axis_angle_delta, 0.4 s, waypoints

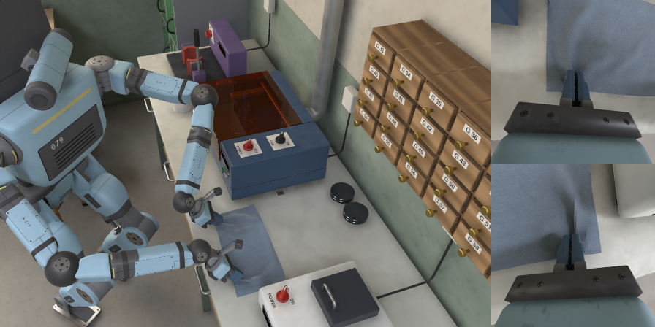R 828 -86 876, 65 25 -72, 65 -67 35, 2. L 652 95 875, 51 43 -75, 64 -77 0, 2. Camera 1220 -836 2205, -32 65 -69, 90 45 1

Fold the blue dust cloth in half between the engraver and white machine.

right position: 0.4 -0.5 -0.1; rotation: 0.80 0.60 0.04 15.6; gripper: 0.3
left position: 0.0 0.0 0.0; gripper: 0.1
